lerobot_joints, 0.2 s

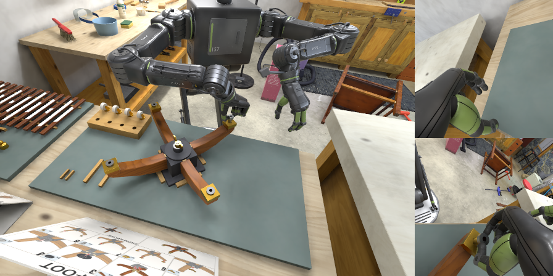R joints 81 40 -80 98 114 -72 -61, 423 -75 919, 6 3 -100, -41 91 0, 7, tips 19 33 107, 18 64 108, 6 45 63, -10 43 56, -22 42 51. L joints 96 32 -95 111 57 -90 95, 501 101 943, 0 0 -100, -97 -26 0, 56, tips 15 -12 125, 24 -82 125, 7 -83 125, -10 -40 66, -21 -39 59. Torso joints 369. Base. Camera 922 -345 1385, -65 24 -72, 28 96 7
{"right_j1.pos": 81.1, "right_j2.pos": 39.6, "right_j3.pos": -79.8, "right_j4.pos": 98.5, "right_j5.pos": 113.5, "right_j6.pos": -72.4, "right_j7.pos": -60.9, "right_grip.pos": 7, "right_thumb_x.pos": 18.8, "right_thumb_y.pos": 32.5, "right_thumb_z.pos": 106.6, "right_index_x.pos": 17.8, "right_index_y.pos": 63.8, "right_index_z.pos": 108.3, "right_middle_x.pos": 6.3, "right_middle_y.pos": 45.1, "right_middle_z.pos": 62.7, "right_ring_x.pos": -9.9, "right_ring_y.pos": 42.6, "right_ring_z.pos": 55.8, "right_little_x.pos": -21.9, "right_little_y.pos": 41.6, "right_little_z.pos": 50.9, "left_j1.pos": 96.1, "left_j2.pos": 32.3, "left_j3.pos": -94.8, "left_j4.pos": 111.4, "left_j5.pos": 57.2, "left_j6.pos": -89.7, "left_j7.pos": 94.8, "left_grip.pos": 58, "left_thumb_x.pos": 15.4, "left_thumb_y.pos": -11.7, "left_thumb_z.pos": 124.6, "left_index_x.pos": 23.9, "left_index_y.pos": -82.0, "left_index_z.pos": 125.3, "left_middle_x.pos": 6.7, "left_middle_y.pos": -82.6, "left_middle_z.pos": 125.2, "left_ring_x.pos": -10.2, "left_ring_y.pos": -40.2, "left_ring_z.pos": 65.6, "left_little_x.pos": -21.2, "left_little_y.pos": -39.2, "left_little_z.pos": 59.3, "t1.pos": 369.0, "forward.pos": 0.0, "left.pos": 0.0, "turn_left.pos": 0.0}

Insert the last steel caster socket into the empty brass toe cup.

{"right_j1.pos": 80.7, "right_j2.pos": 39.6, "right_j3.pos": -79.9, "right_j4.pos": 98.6, "right_j5.pos": 113.3, "right_j6.pos": -72.2, "right_j7.pos": -61.1, "right_grip.pos": 0, "right_thumb_x.pos": 21.5, "right_thumb_y.pos": 61.6, "right_thumb_z.pos": 85.0, "right_index_x.pos": 25.1, "right_index_y.pos": 32.1, "right_index_z.pos": 84.3, "right_middle_x.pos": 6.3, "right_middle_y.pos": 44.3, "right_middle_z.pos": 63.3, "right_ring_x.pos": -10.0, "right_ring_y.pos": 42.8, "right_ring_z.pos": 55.7, "right_little_x.pos": -21.5, "right_little_y.pos": 41.6, "right_little_z.pos": 50.9, "left_j1.pos": 96.1, "left_j2.pos": 32.3, "left_j3.pos": -94.8, "left_j4.pos": 111.4, "left_j5.pos": 57.2, "left_j6.pos": -89.7, "left_j7.pos": 94.8, "left_grip.pos": 58, "left_thumb_x.pos": 15.3, "left_thumb_y.pos": -11.8, "left_thumb_z.pos": 124.6, "left_index_x.pos": 23.9, "left_index_y.pos": -82.8, "left_index_z.pos": 125.3, "left_middle_x.pos": 6.7, "left_middle_y.pos": -82.6, "left_middle_z.pos": 125.2, "left_ring_x.pos": -10.3, "left_ring_y.pos": -40.1, "left_ring_z.pos": 65.6, "left_little_x.pos": -21.5, "left_little_y.pos": -39.2, "left_little_z.pos": 58.7, "t1.pos": 369.0, "forward.pos": 0.1, "left.pos": -0.3, "turn_left.pos": 0.0}
